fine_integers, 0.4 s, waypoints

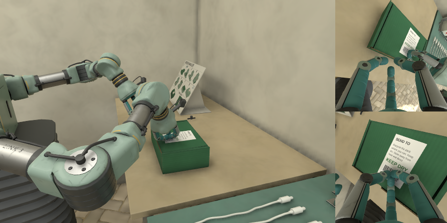R 606 -198 93, 41 44 -80, -25 -79 -56, 0, tips 0 -9 145, 6 3 147, -7 4 145. L 564 -79 145, 43 -39 -81, 59 -56 58, 16, tips 0 16 147, 14 -8 147, -14 -8 146. Base. Camera 295 -828 441, 41 84 -34, 89 -45 -3
60555,-19850,9335,-25087,4967,-4504,0,0,-856,14515,617,323,14676,-691,359,14497,56375,-7940,14537,23497,10094,3376,1596,0,1587,14664,1399,-803,14655,-1352,-843,14616,0,0,0

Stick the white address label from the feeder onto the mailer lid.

60032,-19768,9279,-25144,5084,-4339,31,0,-761,14419,204,312,14469,-524,573,14436,56478,-7659,14663,23497,10090,3392,1916,0,2035,14662,1745,-995,14655,-1755,-1050,14614,-9,-4,0
